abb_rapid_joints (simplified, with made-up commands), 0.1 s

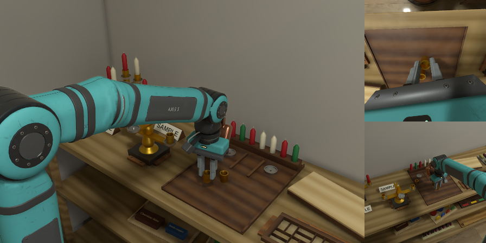R joints -7 -3 116 0 66 -10, 596 63 74, 0 0 -100, -29 96 0, 25. Camera -80 -537 782, 60 62 -51, 71 -70 -2
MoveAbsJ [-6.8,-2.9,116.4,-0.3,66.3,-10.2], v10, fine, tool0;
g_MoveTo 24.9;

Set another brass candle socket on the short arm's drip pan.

MoveAbsJ [-12.0,-3.7,114.7,0.0,68.9,-16.5], v300, fine, tool0;
g_MoveTo 0.0;
